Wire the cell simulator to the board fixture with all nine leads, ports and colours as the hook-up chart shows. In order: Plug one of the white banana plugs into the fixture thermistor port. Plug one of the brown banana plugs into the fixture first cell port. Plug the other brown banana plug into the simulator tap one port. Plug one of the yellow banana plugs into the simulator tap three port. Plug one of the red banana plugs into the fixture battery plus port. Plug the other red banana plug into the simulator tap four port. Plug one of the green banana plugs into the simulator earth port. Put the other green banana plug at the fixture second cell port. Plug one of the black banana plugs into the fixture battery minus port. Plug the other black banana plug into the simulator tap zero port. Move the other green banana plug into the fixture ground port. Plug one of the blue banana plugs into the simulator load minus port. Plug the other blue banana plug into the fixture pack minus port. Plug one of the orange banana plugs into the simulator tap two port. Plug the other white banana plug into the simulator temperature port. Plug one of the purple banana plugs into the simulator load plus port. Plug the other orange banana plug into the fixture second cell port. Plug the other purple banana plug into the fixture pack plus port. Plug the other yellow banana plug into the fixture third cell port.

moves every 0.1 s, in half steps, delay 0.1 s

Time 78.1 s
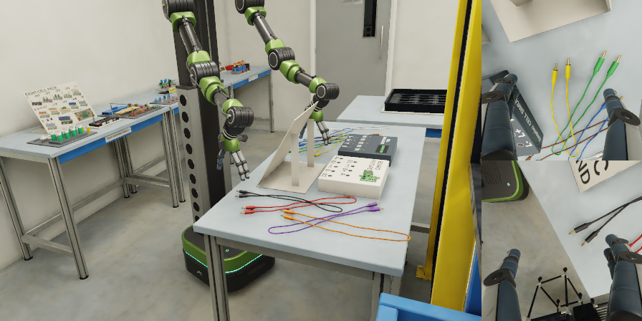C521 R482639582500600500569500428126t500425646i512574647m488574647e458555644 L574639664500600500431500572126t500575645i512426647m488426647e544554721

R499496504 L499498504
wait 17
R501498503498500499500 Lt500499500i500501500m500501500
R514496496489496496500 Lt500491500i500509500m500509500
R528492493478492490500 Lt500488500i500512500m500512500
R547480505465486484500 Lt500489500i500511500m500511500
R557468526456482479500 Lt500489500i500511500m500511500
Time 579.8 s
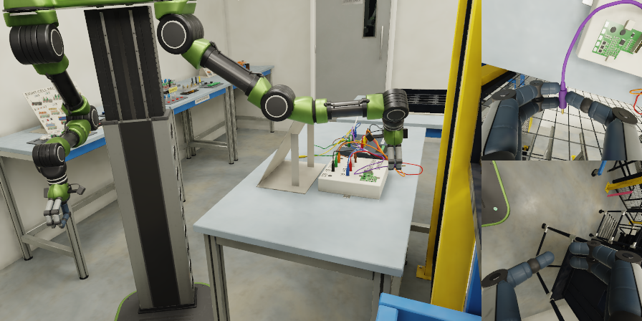C521 R346649509505584446508445417020t500481629i512518630m488518631e338586611 L618626539509599492524506597006t500513628i512490630m488491630e525569546

L465414503464458464500t500495498m500504499
L463414502461460459500t500494497i500506497m500504498
L463414502460464457500t500493497m500505498
L464416500458466456500
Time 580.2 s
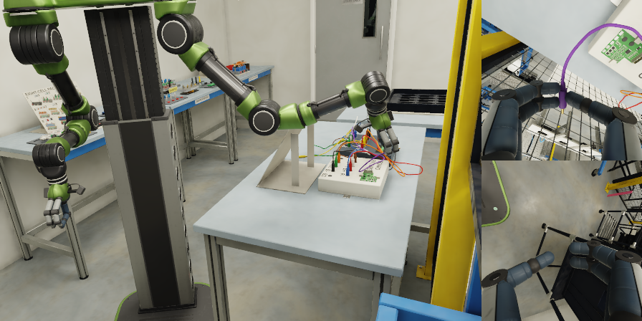C521 R346649510505584446508445417020t500481629i512518630m488518631e338586611 L614612539533592477503523597006t500513628i512490630m488491630e514581551

L464414500456470455500i500507497
L464414500454472455500m500506497
L463412502454474455500
L461412502453476457500
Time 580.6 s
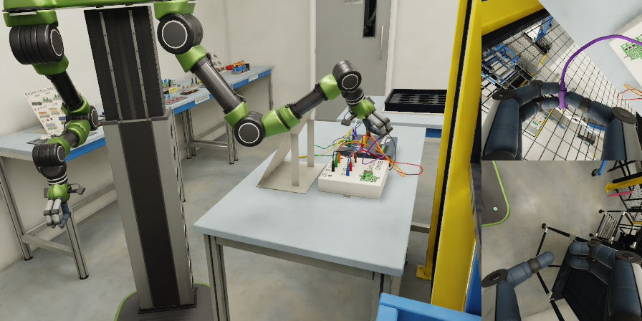C521 R346649510505584446508445417020t500481629i512518630m488518631e338586611 L609597538561571465494548588005t500512628i512490631m488491630e501591555

L462416500454478461500
L466432499462482468500
L475452500474488478500
L485472501485494489500t500496498i500505497m500504498
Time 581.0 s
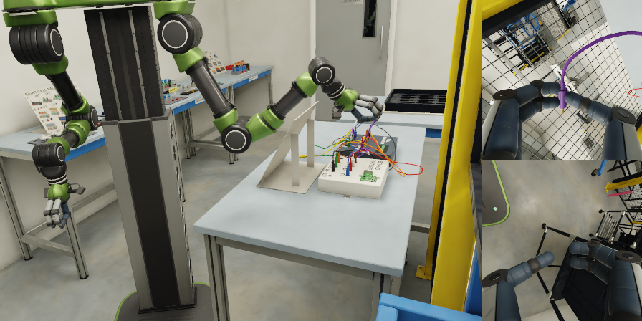C521 R346649510505584446508445417020t500481629i512518630m488518631e338586611 L603582538580544460497570571005t500513628i512490631m488491630e490597558

hold
hold
hold
hold
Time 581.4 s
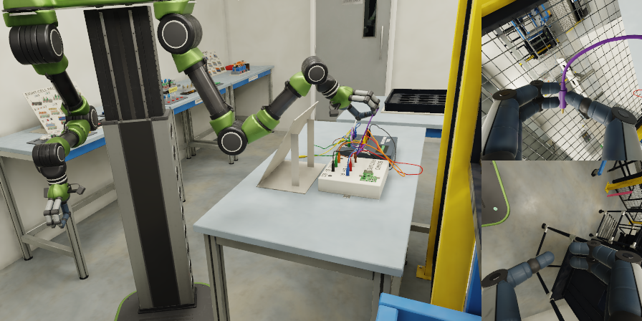C521 R346649510505584446508445417020t500481629i512518630m488518631e337586611 L601579538584537460499575567005t500513628i512490631m488491630e488598558

hold
hold
hold
hold
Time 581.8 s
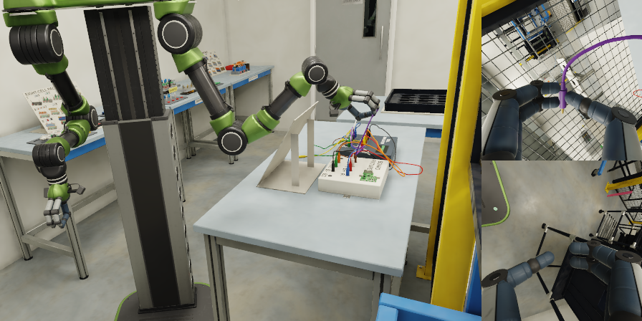C521 R346649510505584446508445417020t500481629i512518630m488518631e337586611 L601579538584537460499575567005t500513628i512490631m488491630e488598558

hold
hold
hold
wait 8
B498501500
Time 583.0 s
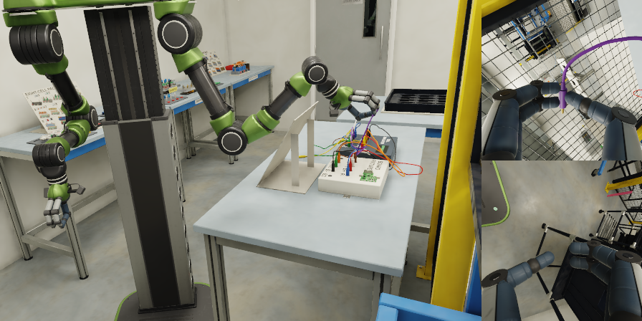C521 R346649510505584446508445417020t500481629i512518630m488518631e338586611 L601579538584537460499575567005t500513628i512490631m488491630e488598558

B491502499
B482504499
B473506498
B465509498
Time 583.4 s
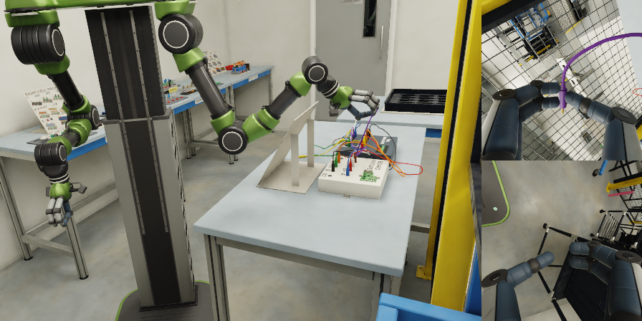C521 R347649514505584446507446416020t500481629i512518630m488518631e338586615 L602579542583537460499574567006t500513628i512490631m488491630e488598562

B457511497
B450513497
B444514497
B439515496
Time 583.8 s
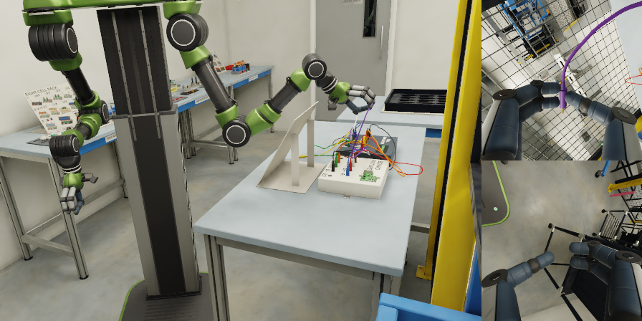C521 R349649534505584446507445417020t500481629i512518630m488518631e341586633 L605579560583537459500575567005t500513628i512490631m488491630e491598579

B435516496
B432517496
B431517496
B431517495
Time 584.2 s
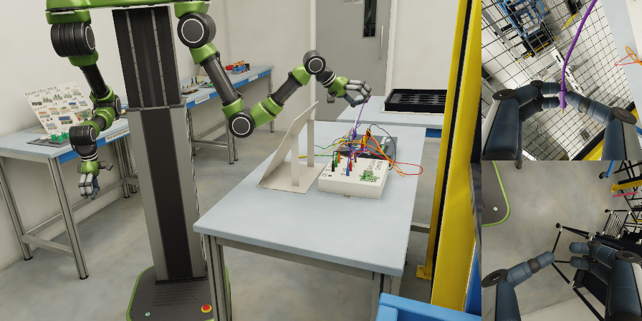C521 R353649563504584445506445416020t500481629i512518630m488518631e346586661 L609579586583537458500575567005t500513628i512490631m488491630e495598605

B431517495
B433517496
L498498499 B436516496
B441515496
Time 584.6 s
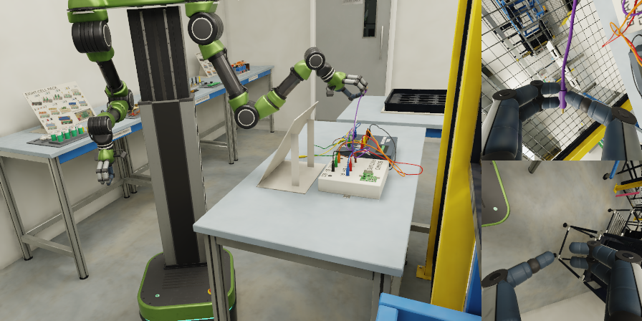C521 R358648593503584445505445417020t500481629i512518630m488518631e352586691 L614579613582537457501575567006t500513628i512490631m488491630e500598633

B446513496
B452512497
B459510498
B468508498
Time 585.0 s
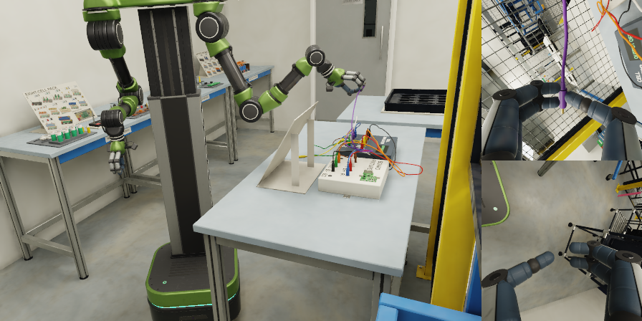C521 R362648616503584445504445417020t500481629i512518630m488518631e357586715 L618579633582537456502575566006t500513628i512490631m488491630e505598656

B477506498
B485504499
hold
hold
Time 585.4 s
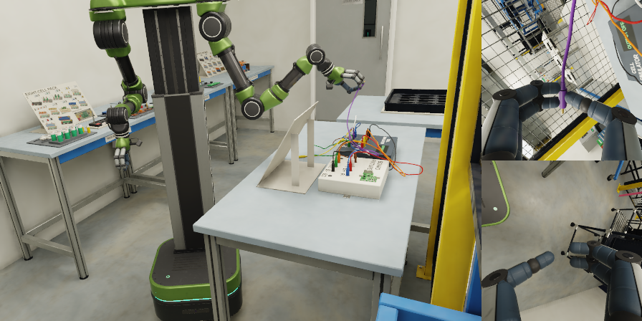C521 R363648625502584445504445417020t500481629i512518630m488518631e360586726 L620579642581537455502575566006t500513628i512490631m488491630e507598666

hold
B499500500
hold
hold
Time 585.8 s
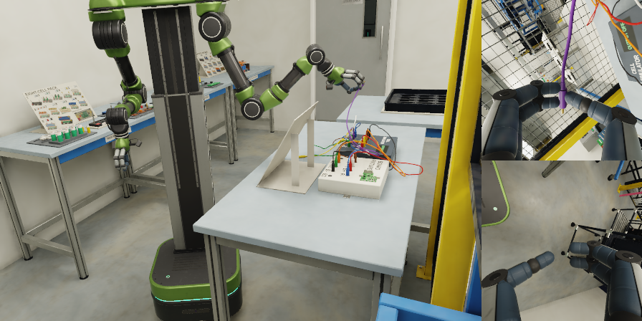C521 R363649624503584445503445416020t500481629i512518630m488518631e360586726 L620579640581537456502574567006t500513628i512490631m488491630e507598667

L496502499492500504500
L493508489483502507500
L487520477467502516500
L481528468454504523500
